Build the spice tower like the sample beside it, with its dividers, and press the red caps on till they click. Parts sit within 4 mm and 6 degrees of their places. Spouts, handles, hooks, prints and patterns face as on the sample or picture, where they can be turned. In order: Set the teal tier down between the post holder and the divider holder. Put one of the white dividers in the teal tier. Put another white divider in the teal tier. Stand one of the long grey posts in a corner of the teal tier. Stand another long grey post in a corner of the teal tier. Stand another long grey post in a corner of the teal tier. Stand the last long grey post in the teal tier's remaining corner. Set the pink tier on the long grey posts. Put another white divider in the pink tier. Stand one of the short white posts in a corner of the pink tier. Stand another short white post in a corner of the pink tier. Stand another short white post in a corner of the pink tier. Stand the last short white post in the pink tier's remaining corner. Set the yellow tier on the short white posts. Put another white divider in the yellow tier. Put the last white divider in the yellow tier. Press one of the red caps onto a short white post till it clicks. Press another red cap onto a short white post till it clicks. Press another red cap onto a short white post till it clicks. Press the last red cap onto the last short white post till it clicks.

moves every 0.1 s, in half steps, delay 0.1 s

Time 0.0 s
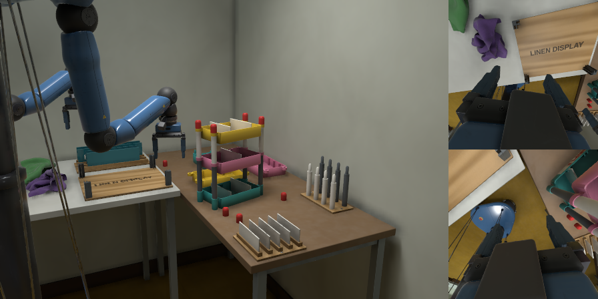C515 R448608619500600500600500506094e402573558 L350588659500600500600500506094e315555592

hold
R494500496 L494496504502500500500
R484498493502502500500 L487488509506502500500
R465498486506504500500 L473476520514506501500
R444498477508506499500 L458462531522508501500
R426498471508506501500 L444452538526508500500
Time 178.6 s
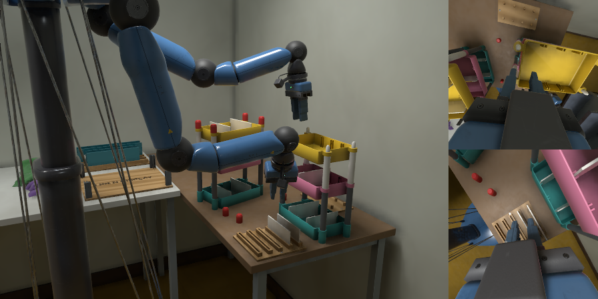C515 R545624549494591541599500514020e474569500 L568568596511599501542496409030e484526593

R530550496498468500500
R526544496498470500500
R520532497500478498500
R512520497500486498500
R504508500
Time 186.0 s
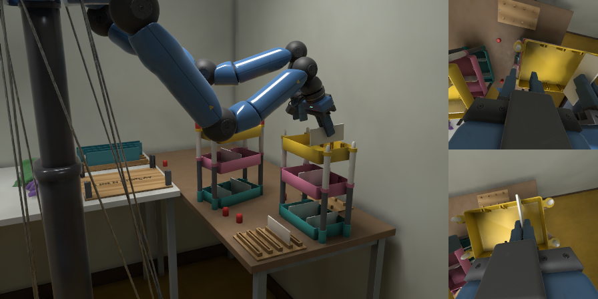C515 R586574562542589518541499409007e497555517 L568568596511599501542496409030e484526593

R496506496
R498504498
R498504500498500504500
R500506500
R500506502496500504500
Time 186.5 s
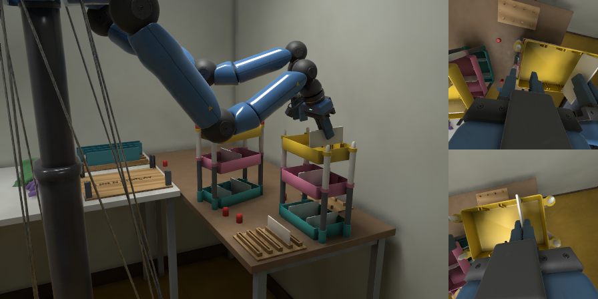C515 R585576562540590517541499409007e497555517 L568568596511599501542496409030e484526593

R500508500498500504500
R500510500498500504500
hold
hold
hold
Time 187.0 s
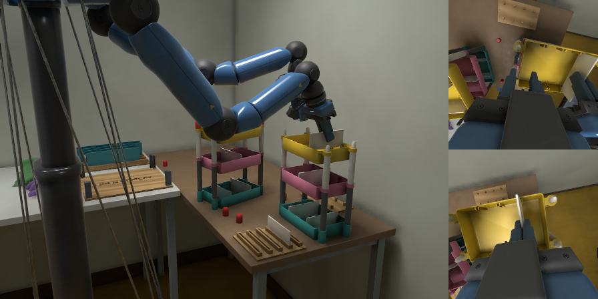C515 R585578562538591516541499409007e498554518 L568568596511599501542496409030e484526593

hold
R500514500
R500528500
R500530500
R498524500
R498518500
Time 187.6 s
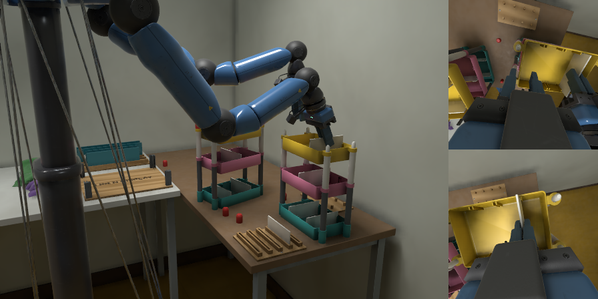C515 R586584562538591516541499409007e497556517 L568568596511599501542496409030e484526593

R500512500500500500513
R500504500
hold
hold
hold
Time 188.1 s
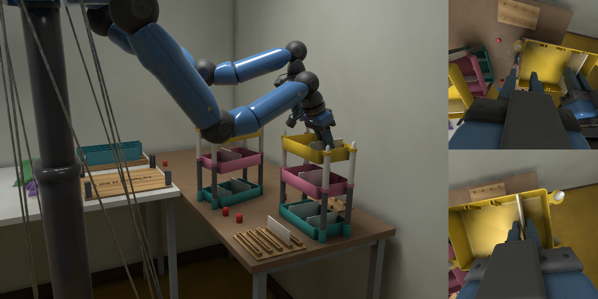C515 R585585562537591516541499409020e496556517 L568568596511599501542496409030e484526593

hold
R498496500 L498498500
R498484500 L492498506502502498500
R498470500 L483498515504506494500
R494454498500496500500 L470496528505512490500
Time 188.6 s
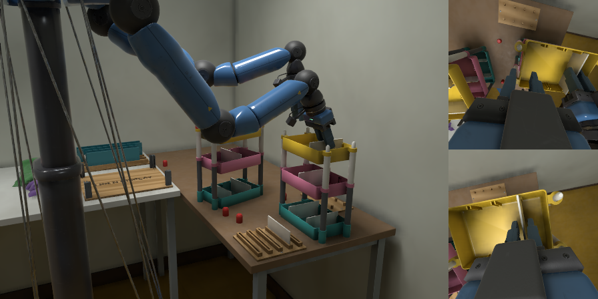C515 R585582562537591516541499409020e497555517 L567568598513599502539496408030e482530593

R488446497500490500500 L456494539509514485500
R472458494500482500500 L447494547511516481500
R457476489500474500500 L443494550511520479500
R449488485500468500500 L445492548509520479500
R445492485500464500500 L452492539507516482500
